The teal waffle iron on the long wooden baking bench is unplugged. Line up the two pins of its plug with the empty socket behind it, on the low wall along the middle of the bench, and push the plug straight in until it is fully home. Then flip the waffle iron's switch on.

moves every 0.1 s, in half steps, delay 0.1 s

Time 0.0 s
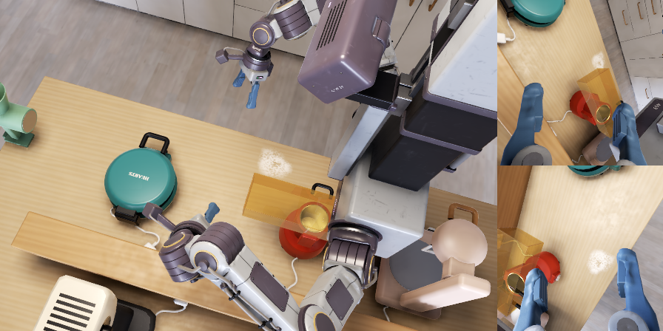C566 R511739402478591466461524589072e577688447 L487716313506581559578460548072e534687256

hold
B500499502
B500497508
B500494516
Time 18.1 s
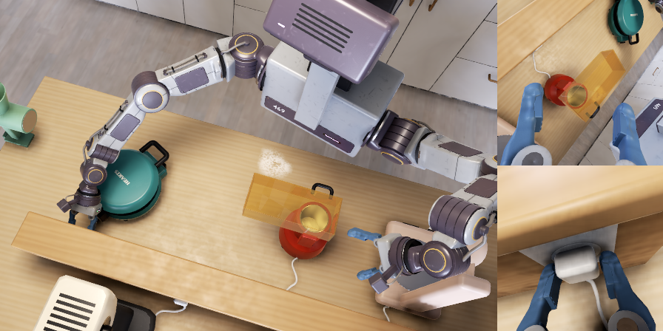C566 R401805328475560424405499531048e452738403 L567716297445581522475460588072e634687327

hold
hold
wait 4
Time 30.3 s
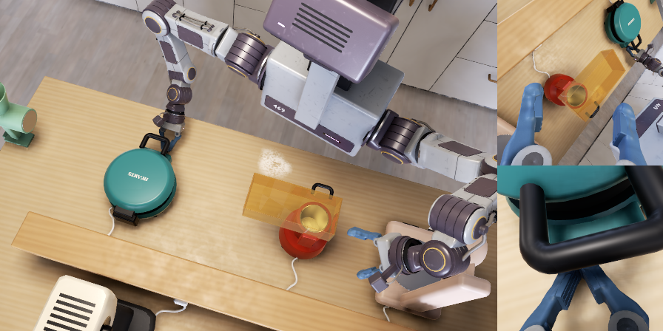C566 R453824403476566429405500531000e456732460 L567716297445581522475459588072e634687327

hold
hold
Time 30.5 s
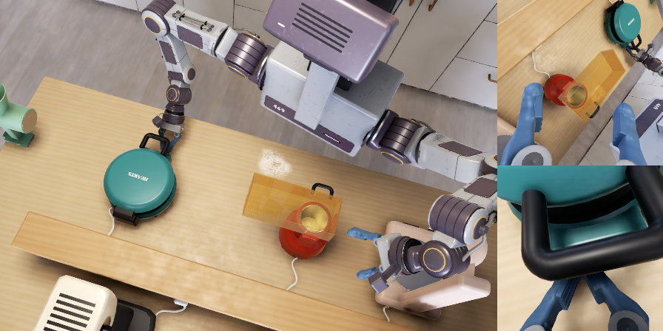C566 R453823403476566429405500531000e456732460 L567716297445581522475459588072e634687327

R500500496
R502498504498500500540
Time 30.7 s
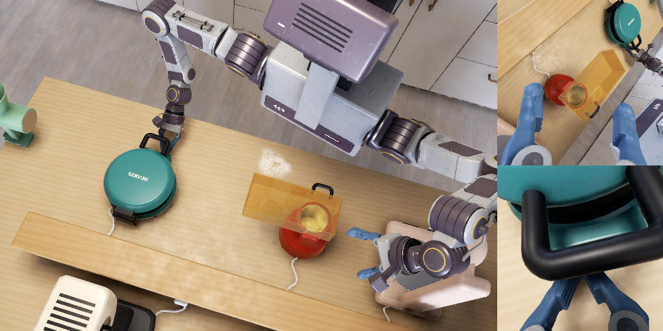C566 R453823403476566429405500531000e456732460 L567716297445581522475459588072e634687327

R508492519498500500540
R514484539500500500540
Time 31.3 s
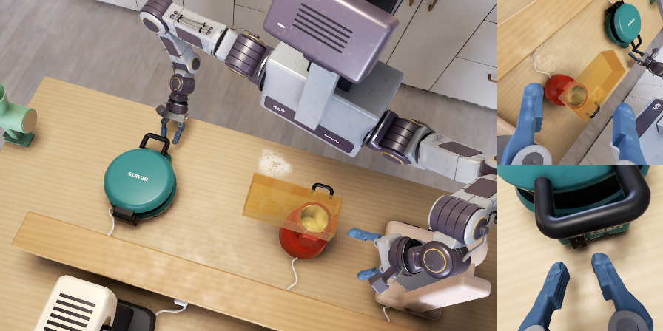C566 R456818413476566428405500531033e455727458 L567716297445581522475460588072e634687327

R512452539500500500539
R509466527
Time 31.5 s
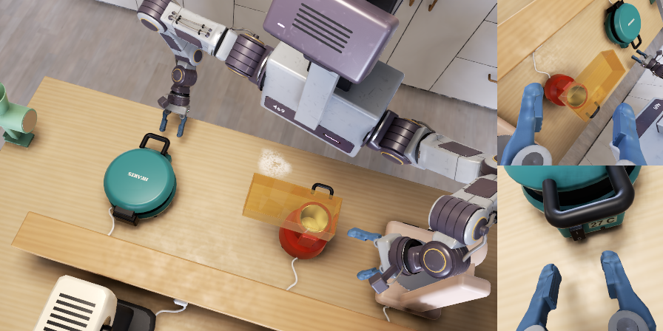C566 R457813417476566429405500531051e453724456 L567716297445581522475460588072e634687327

R505480514
hold
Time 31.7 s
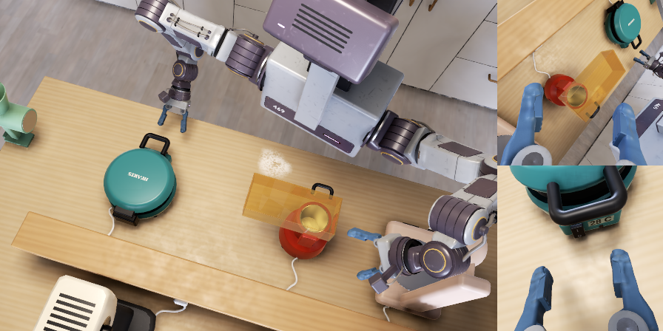C566 R458811418476566429405500531069e453722454 L567716297445581522475460588072e634687327

hold
hold
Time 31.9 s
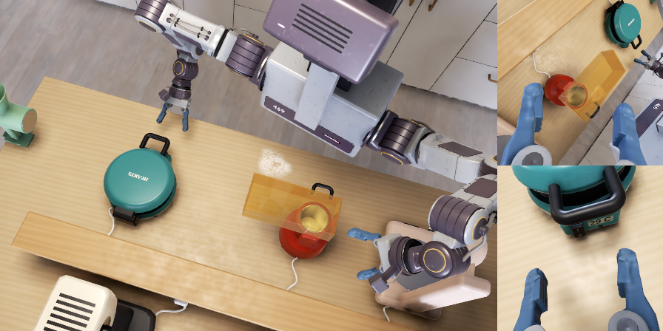C566 R458811418476566428405500531072e453722454 L567716297445581522475460588072e634687327

hold
hold
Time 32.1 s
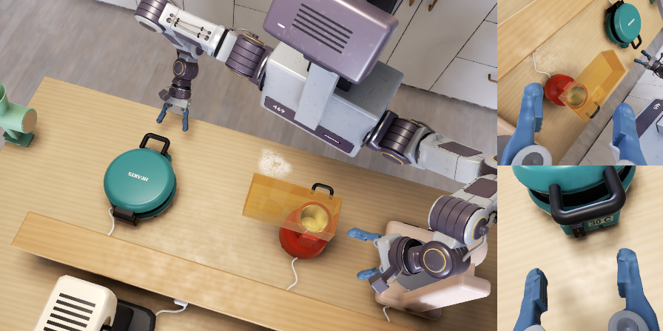C566 R458811419476566428405500531072e453722454 L567716297445581522475460588072e634687327

hold
hold
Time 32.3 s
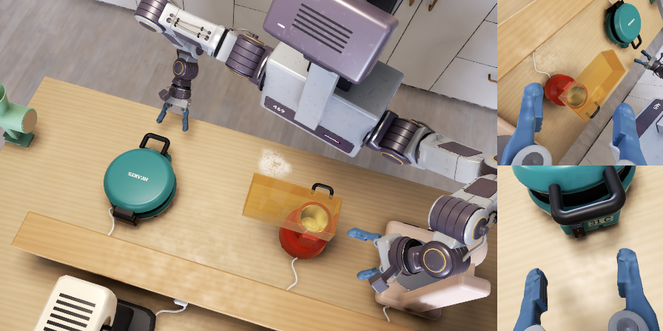C566 R458811419476566428405500531072e453722454 L567716297445581522475460588072e634687327

hold
hold
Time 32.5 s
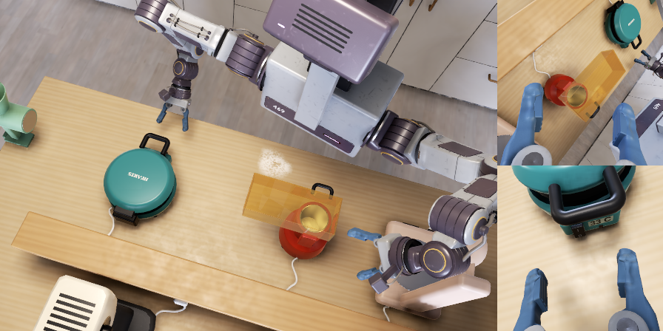C566 R458811419476566428405500531072e453722454 L567716297445581522475460588072e634687327

hold
hold
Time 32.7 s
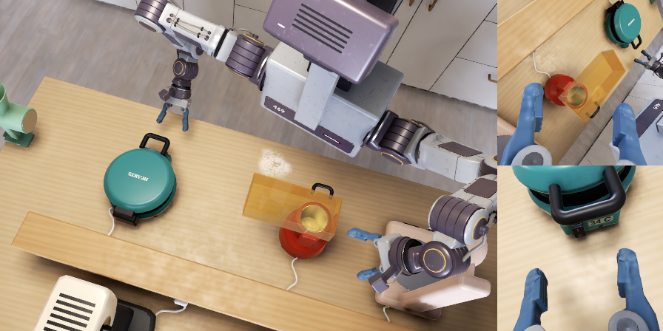C566 R458811419476566428405500531072e453722454 L567716297445581522475460588072e634687327

hold
hold
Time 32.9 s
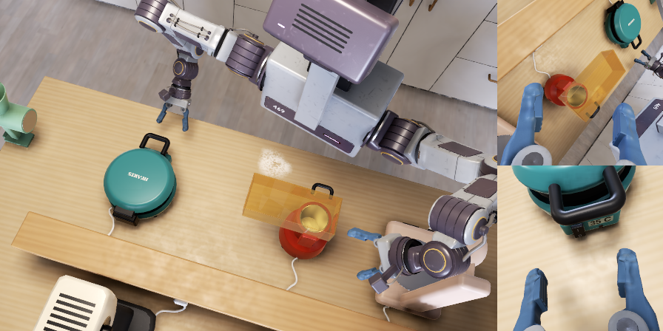C566 R458811419476566428405500531072e453722454 L567716297445581522475460588072e634687327

hold
hold
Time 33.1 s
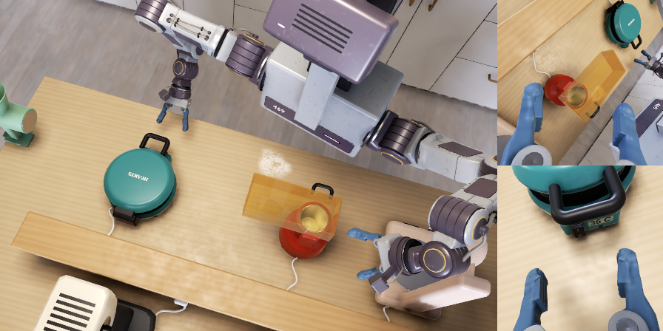C566 R458811419476566428405500531072e453722454 L567716297445581522475460588072e634687327

hold
hold
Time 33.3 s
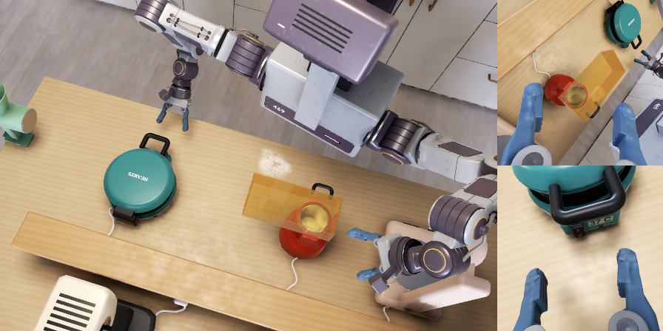C566 R458811419476566428405500531072e453722454 L567716297445581522475460588072e634687327

done
